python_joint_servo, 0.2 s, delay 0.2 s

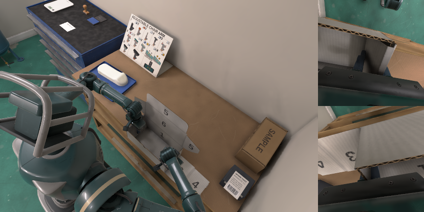R joints 75 62 -98 125 -128 69 -110, 416 -234 836, 35 1 -94, -2 100 0, 2. L joints 72 24 -89 104 -107 88 -99, 396 45 837, 0 0 -100, -2 100 0, 30. Torso joints 376. Base. Camera 43 -411 1845, 46 38 -80, 70 -71 5
right.servo_j([1.300, 1.079, -1.705, 2.178, -2.234, 1.204, -1.914])
right.gripper.move(0.002)
left.servo_j([1.265, 0.419, -1.561, 1.817, -1.868, 1.530, -1.721])
left.gripper.move(0.030)
torso.move(0.376)
base.move(0.000, 0.000, 0.000)

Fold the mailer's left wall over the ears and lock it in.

right.servo_j([1.295, 1.079, -1.710, 2.177, -2.245, 1.202, -1.909])
right.gripper.move(0.000)
left.servo_j([1.270, 0.440, -1.557, 1.832, -1.862, 1.535, -1.727])
left.gripper.move(0.008)
